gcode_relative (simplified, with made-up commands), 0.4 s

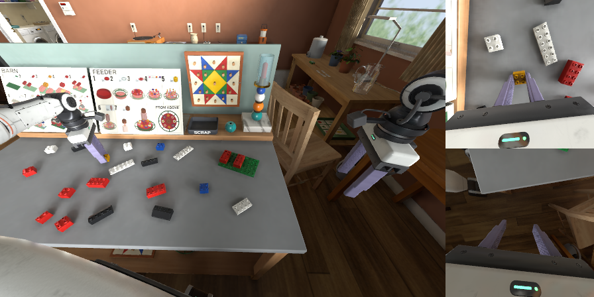R 498 -240 147, 0 0 -100, 100 -2 0, 73. L 436 666 19, 0 0 -100, -77 -64 0, 30. Base. Head 17 44. Camera 149 24 514, 69 21 -69, 30 -95 0

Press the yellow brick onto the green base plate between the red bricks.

T2 G91 G1 X2.3 Y-7.7 Z34.5 A0.0 B0.1 C-0.5 S20.7
